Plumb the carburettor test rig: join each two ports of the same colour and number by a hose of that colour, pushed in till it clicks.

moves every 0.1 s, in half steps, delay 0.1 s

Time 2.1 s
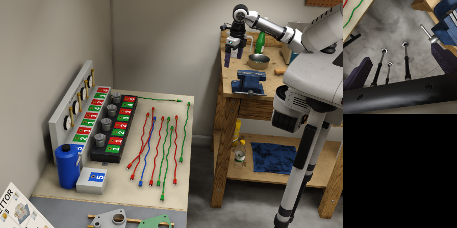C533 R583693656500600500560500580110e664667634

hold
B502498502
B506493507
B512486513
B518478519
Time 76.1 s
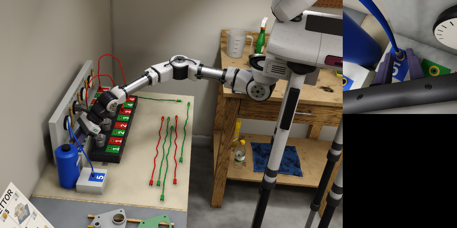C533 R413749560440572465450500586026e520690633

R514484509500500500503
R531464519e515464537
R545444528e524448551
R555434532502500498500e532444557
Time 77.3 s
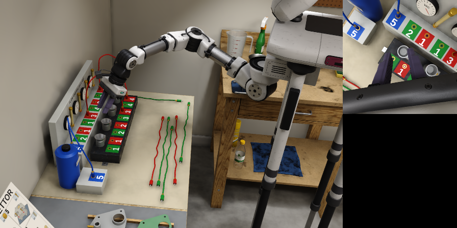C533 R445713579461591483434486573029e535663651

R572494559529484481500e519500527
R573512565529484483500e519508531
R571526567527482483500e523504533
R567534567527484481500e525494527
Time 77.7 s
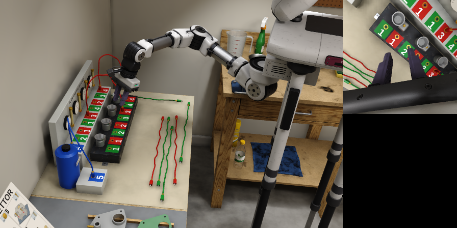C533 R461714593474597498423481561029e540663657

R565538566527484481500e523492523
R565542564527484481500e517512525
R563544566527484481500e515524527
R561546566527484483500
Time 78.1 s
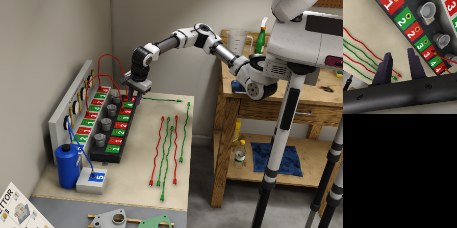C533 R473722605485598513415481549029e544663662

R559548564529484483500
R558548562529486483500
R554550562527486483500
R555554564527484481500e515498513
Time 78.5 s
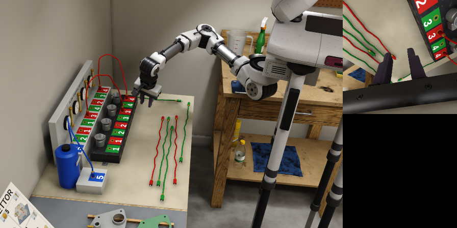C533 R488733620496594535407484533029e549666668

R552556562527484481500e510498510
R550556562527486483500e508504510
R546560560527486483500e502508506
R542564558527484483500e496508500
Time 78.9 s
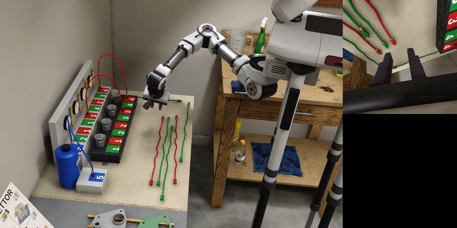C533 R499746634503585553402492520029e550667670

R532566555525484483500e486504489
R522566549523486485500e479512487
R511554536516492491500e484520493
R503540522508496496500e490522498
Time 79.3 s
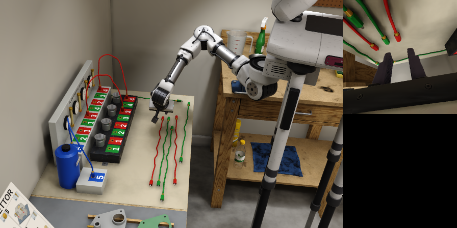C533 R504760644506574567400500509029e547669668

R500522512e496512500
hold
hold
hold
R500516510500500500493
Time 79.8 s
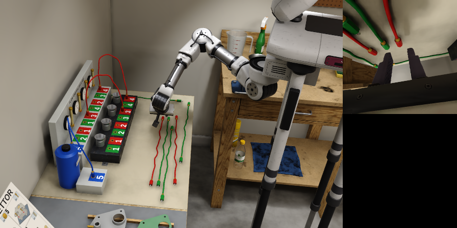C533 R505762646506574568400500508029e547671668

R501534520
R501536520
R501526514502500500500
R500518510
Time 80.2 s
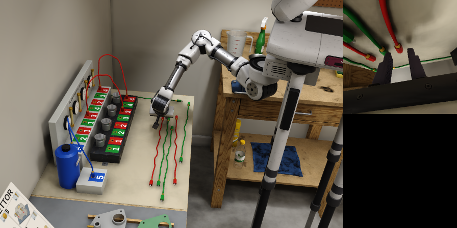C533 R505768649506573568400500508023e547675669

R500512506
R500506504
hold
hold
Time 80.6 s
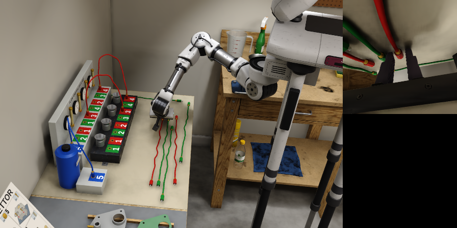C533 R505771650506573568400500508022e547676669

R500500500500500500478
hold
hold
hold
hold
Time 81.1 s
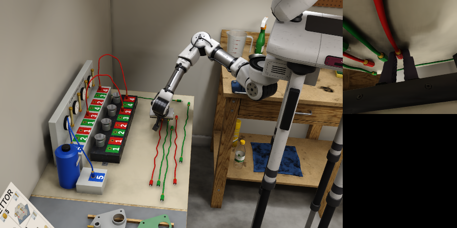C533 R505771650506573568400500508012e547676669

hold
R500478494496504502500
R497456486492508504500
R495450478488518506500e514472505
R491454472484526509500e510478502
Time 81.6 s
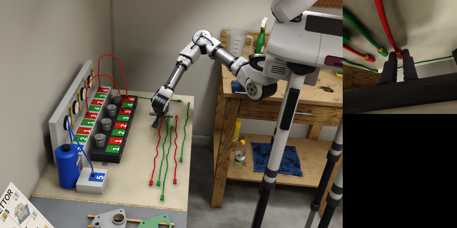C533 R505765648507576565401498513012e549672670

R483460467482530511500
R481466463480530513500
R478470461483530515500
R476472459483530515500
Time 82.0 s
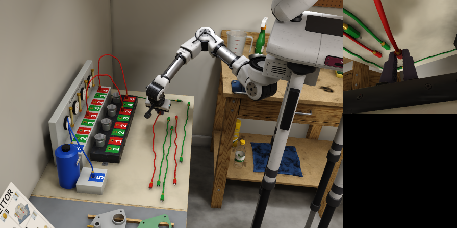C533 R501756641513584552407493535012e550671671

R474476457483530517500
R472478457485530517500e496502498
R472480459485528519500e494498494
R472480457485528519500
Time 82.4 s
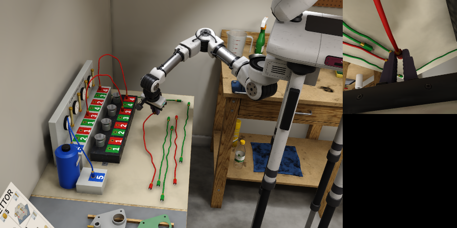C533 R495751632512591539418487556012e549671670

R472482457487528521500
R470484455487528523500
R470484455487526523500
R468484457487526523500e496500496
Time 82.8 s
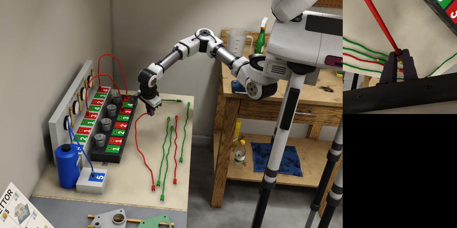C533 R489748624506596529432483572012e548672670

R468486457487526525500e496500496
R468488457487524527500e494502494
R468490455487524527500e494502494
R466490457487524527500
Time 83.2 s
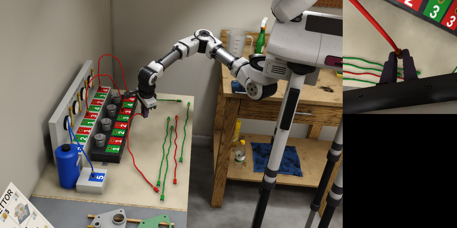C533 R481744613490598519454479586012e546673668

R466490457489522526500
R466492457489522528500
R466494457487520531500
R464496457487518531500e490506492
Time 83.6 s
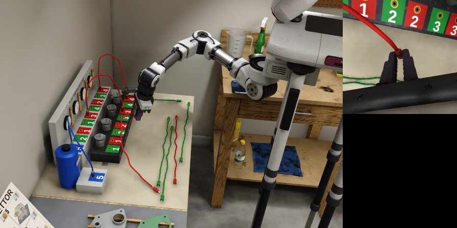C533 R474742604473595514474479594012e544674667

R462498459487518531500e485506487
R462500459487518531500
R462502459485516531500
R460506462485516531500
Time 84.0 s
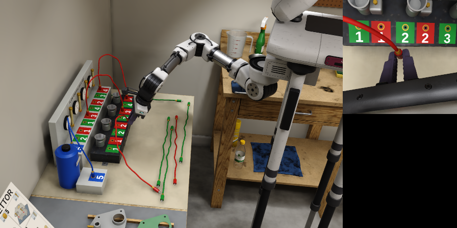C533 R466742595454588510491484598012e541677664

R461514468485514533500
R459520472485512533500
R459532484487512531500e488546492
R460544494487510529500e494552498
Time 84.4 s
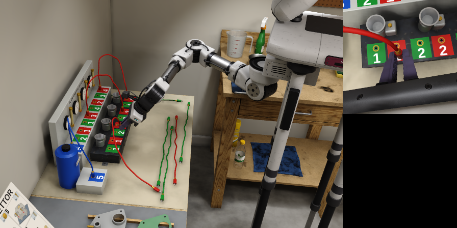C533 R457746588435576507504494600012e537686662

R466544499491506518500e496546498
R474536503496502508500
R486520503
hold
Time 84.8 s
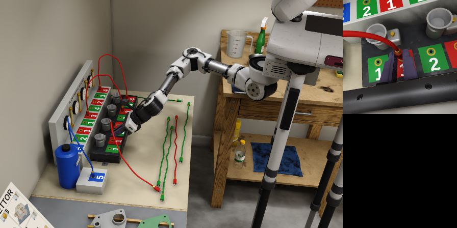C533 R450754588427568506508500600012e536694661

hold
hold
R500508500500500502500
R502514500498500504500
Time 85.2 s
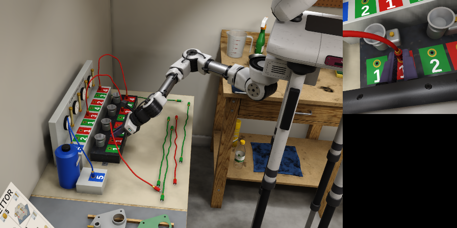C533 R450755588427568506508500600012e536694661

R502520500
R500522500
R498528500e496510494
R498540502500500496500
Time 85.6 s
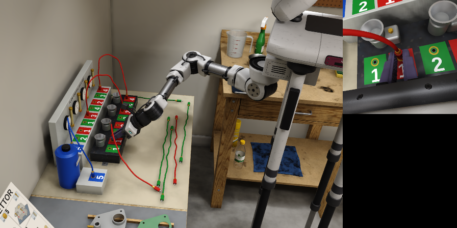C533 R450758588425566505508501600012e537697661

R496548502
R494554502500500490500
R496550502
R498542502
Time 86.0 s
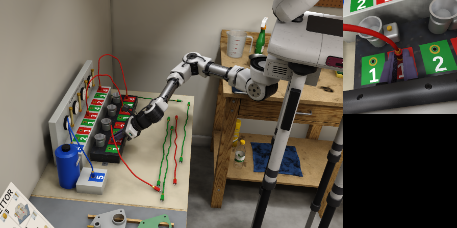C533 R450760588424565505508501600012e537699661

R500520502500502492500
R502500502500502494500e498486498
R502494500e500484502
R502494500500500498500
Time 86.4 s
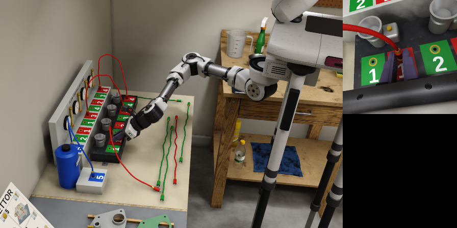C533 R450760588425566506508501600012e536697661

hold
hold
R502494500500500500514
R502492500
hold
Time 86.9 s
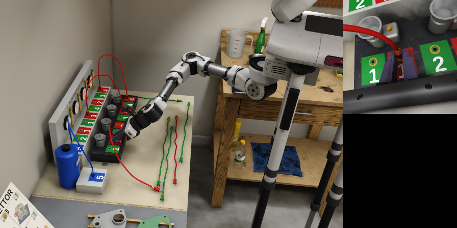C533 R450760588426567506508501600012e536697661

hold
hold
hold
hold
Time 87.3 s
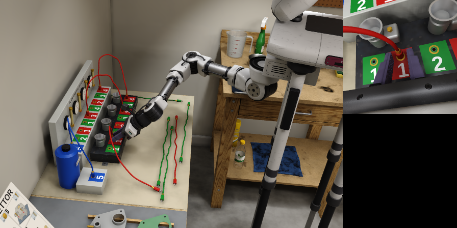C533 R450759588426567506508501600026e537697661

hold
R520484499
R538468499500498498503
R554454496498490488500
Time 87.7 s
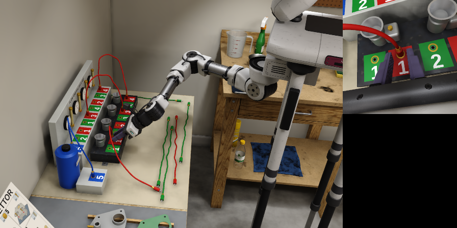C533 R454755587426567505508501600026e538695663

R562448490493482478500
R559456480493476472500e523440519
R549466466495476468500
R542476454497478466500
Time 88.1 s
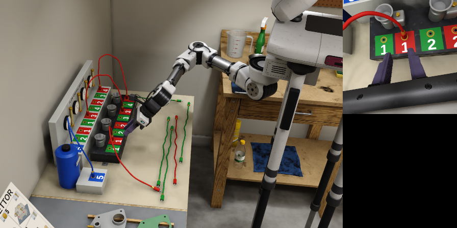C533 R466746583440580492493505600029e543684667

R538484448497478466500
R534488445499480466500
R532490443501482464500
R530494441505486464500e458490446
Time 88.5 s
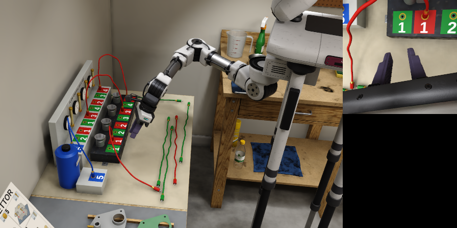C533 R473743573461591484482509598029e539681663

R530498441507488464500e455486436
R530498441509492464500e453492426
R528500441511498464500e453502420
R528502441513504463500e455502412
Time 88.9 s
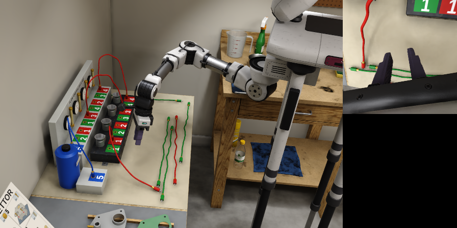C533 R479742560488598487477510597029e530679650

R526504441515508463500
R526506441515514467500
R526510441515518469500
R524512441513522471500
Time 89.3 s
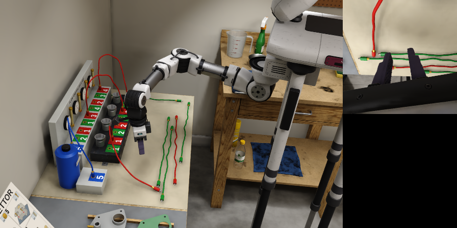C533 R485744546517599498489504599029e519681626

R524514443513524473500
R526518445511528476500e487514428
R526520445511530478500e491516434
R524526447509530480500
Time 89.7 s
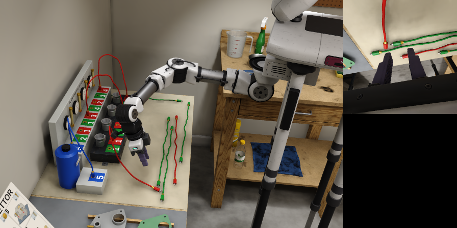C533 R491747533535594501510495599029e516685610

R526536453507532482500
R525544467507532484500
R521548479505528486500
R518546491502520492500
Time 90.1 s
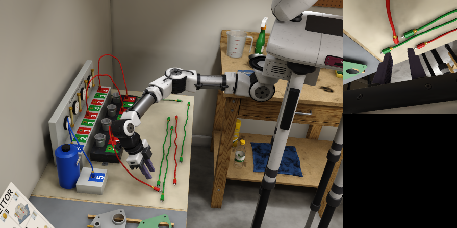C533 R495755526546589498529488595029e515691604

R514540497500512496500
R508522500
R502508500
hold
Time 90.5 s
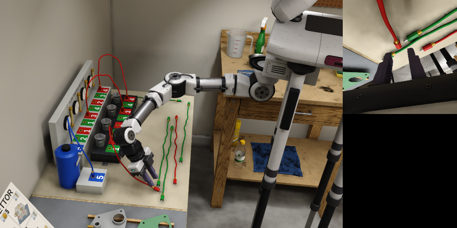C533 R498762525548587495535486593029e515697605

R500500500
R502502500500500500497
R506518498500500498500e500504496
R512536498e500514496
R512538498500500498500e502518500
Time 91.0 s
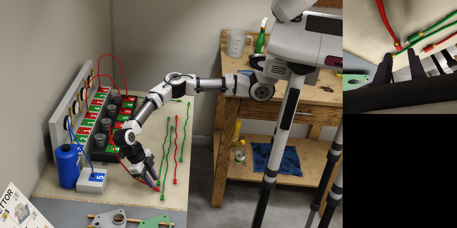C533 R499766525549587495535486593029e515698605

R510530500
R508520500
R506514500
hold
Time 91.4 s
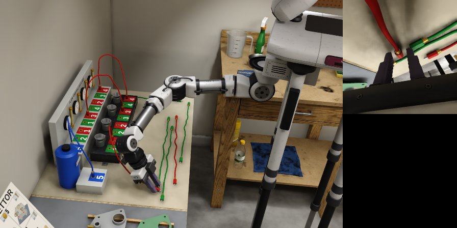C533 R501770524549587495535486593026e516701605

R502510500500500500474
hold
hold
hold
